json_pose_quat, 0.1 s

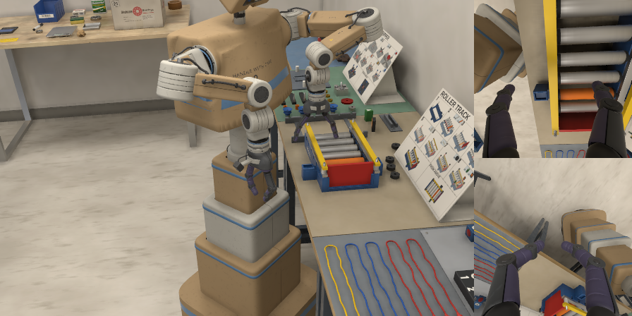R 342 -328 185, 0 0 -100, -98 18 0, 27, tips 0 -22 146, 0 21 147. L 228 139 130, -1 0 -100, 72 69 0, 126, tips 0 74 146, 0 -73 147. Base. Camera 1089 -1250 995, -58 64 -50, 76 64 -5
{"right": {"position": [0.342, -0.328, 0.185], "rotation": [0.001, -0.640, 0.769, 0.001], "gripper": 0.027, "thumb": [0.000, -0.022, 0.146], "index": [0.000, 0.021, 0.147]}, "left": {"position": [0.228, 0.139, 0.130], "rotation": [0.004, -0.393, -0.919, 0.000], "gripper": 0.126, "thumb": [0.000, 0.074, 0.146], "index": [0.000, -0.073, 0.147]}, "base": [0.000, 0.000, 0.000]}

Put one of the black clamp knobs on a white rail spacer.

{"left": {"position": [0.229, 0.140, 0.139], "thumb": [0.000, 0.075, 0.146]}}
